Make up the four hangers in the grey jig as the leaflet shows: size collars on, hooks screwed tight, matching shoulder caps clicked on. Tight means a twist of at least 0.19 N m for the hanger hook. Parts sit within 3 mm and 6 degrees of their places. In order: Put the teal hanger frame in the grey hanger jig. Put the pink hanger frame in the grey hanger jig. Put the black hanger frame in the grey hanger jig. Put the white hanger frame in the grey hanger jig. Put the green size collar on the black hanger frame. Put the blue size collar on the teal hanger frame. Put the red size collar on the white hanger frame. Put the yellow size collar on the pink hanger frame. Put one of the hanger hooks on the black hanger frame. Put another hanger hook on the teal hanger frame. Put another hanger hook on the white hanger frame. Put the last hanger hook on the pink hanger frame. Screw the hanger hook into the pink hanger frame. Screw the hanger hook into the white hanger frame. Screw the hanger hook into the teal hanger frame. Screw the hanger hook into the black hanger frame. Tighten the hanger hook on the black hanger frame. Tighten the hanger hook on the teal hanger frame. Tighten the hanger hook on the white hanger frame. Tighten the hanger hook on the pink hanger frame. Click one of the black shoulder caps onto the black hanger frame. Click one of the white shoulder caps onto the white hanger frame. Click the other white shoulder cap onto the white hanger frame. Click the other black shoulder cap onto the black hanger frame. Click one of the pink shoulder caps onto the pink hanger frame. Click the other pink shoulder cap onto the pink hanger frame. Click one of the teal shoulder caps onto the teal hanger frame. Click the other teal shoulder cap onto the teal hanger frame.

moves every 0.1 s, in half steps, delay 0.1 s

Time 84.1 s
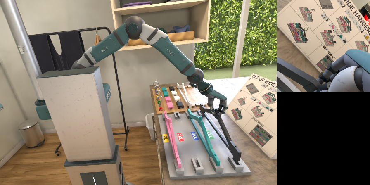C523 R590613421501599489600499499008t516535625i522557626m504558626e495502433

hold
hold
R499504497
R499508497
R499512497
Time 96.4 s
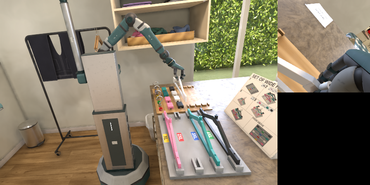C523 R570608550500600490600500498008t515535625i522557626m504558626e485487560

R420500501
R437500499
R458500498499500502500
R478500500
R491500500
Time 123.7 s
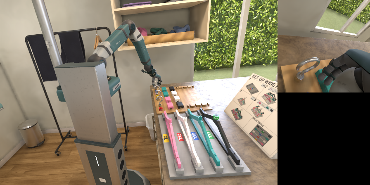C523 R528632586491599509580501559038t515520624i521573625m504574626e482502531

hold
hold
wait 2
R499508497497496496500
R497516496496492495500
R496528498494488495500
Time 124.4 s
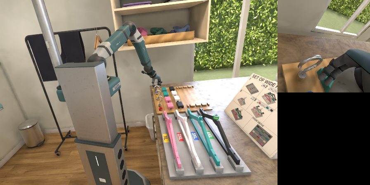C523 R527634586492599509580501560038t515520624i521573625m504574626e483503532

R496538498494488495500
R496542498496490495500
R498538499
R500530500
R501524498
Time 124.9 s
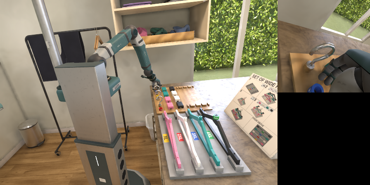C523 R527643586496600505575500567038t515520624i521573625m504574626e485510534

hold
R500504500
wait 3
Rm500499500
R498502499
hold
hold
Rt500504500i500495500m500494500
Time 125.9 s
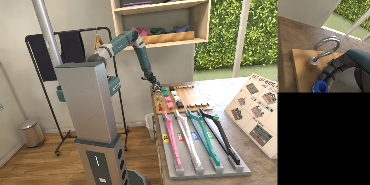C523 R527646585496600505575500567038t515520624i521573625m504574625e486513535

hold
Rt500504500i500495500
Rt500504500i500495500m500494499
Ri500495500m500494499
Rt500503500i500495500m500494500
Rt500503500i500495500m500495500
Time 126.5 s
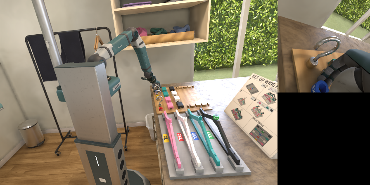C523 R527646585496600505575500567025t516526624i521566625m504567625e486513535

Rt500504500i500495500m500495500
Rt500499500i500499500m500494500
Rt500501500i500498500m500499500
Rt500506499i500496499m500499499
Rt500510498i499494498m500498499
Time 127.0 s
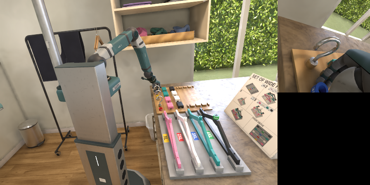C523 R527646585496600505575500567022t515526625i521562626m504563626e486513535

R500496500
R500484500t501509498i499494498m501496499
R500468500
R500452500
R500450500
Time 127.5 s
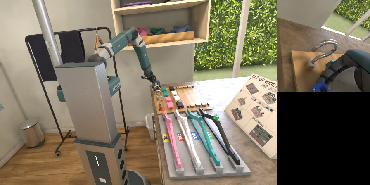C523 R527643585496600505575500566020t515527624i521561625m504563626e485510534

R500460500
R500476500
R500490500
hold
hold
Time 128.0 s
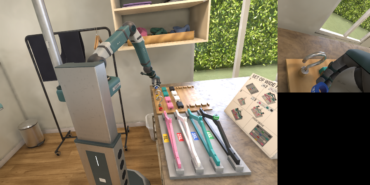C523 R527634585496600505575500566020t515527624i521561625m504563626e483503532

R500488500
R500472500
R502446496500500500500
R503428486500502500500
R510426455500508500500
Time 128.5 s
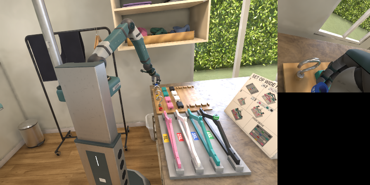C523 R527627585496600505575500566020t515527624i521561625m504563626e481499530

R520436423500514500500
R526460394499518502500
R532478379497522501500
R534488371497526501500
R535490369498526499500
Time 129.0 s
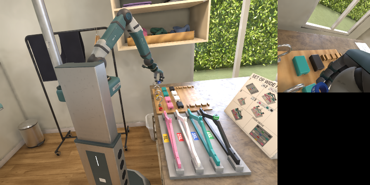C523 R533615562497600505584500554020t515527624i521561625m504563626e479486516

R534492366498528499500
R535492365498530499500
R536492366497530501500
R536492366497530501500
R535490365497530501500
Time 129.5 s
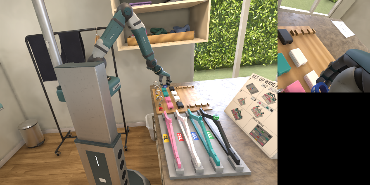C523 R541612529498600505595501531020t515527624i521561625m504563626e481480501

R536490363498532499500
R536490363498532499500
R536492363498532499500
R534492362497530501500
R534490362497530501500
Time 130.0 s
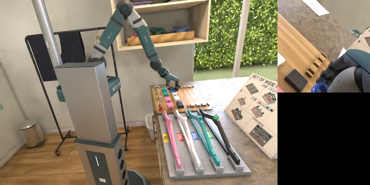C523 R550610496499600506600501504020t515527624i521561625m504563626e483478486

R534490362498530499500
R534492362498530499500
R534492362497528501500
R534490362497526501500
R532490361498526499500
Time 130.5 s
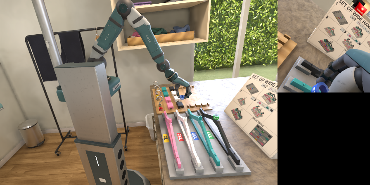C523 R558607463500600505598502479020t515527624i521561625m504563626e484479471

R531490363498524499500
R531492363497524501500
R531494367497522501500
R526506385498518499500
R520518409498514499500
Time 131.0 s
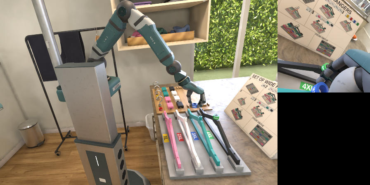C523 R567605430500600504591502459020t515527624i521561625m504563626e486483458

R512526443
R504526475
R499518493
R499508497
hold
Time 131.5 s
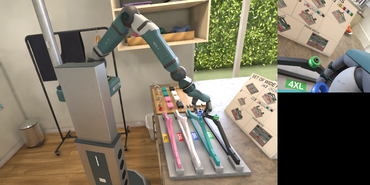C523 R569610421500600504589501455020t515527624i521561625m504563626e490490452

Rt502509498i500495499m499496499
hold
R500500500
hold
hold
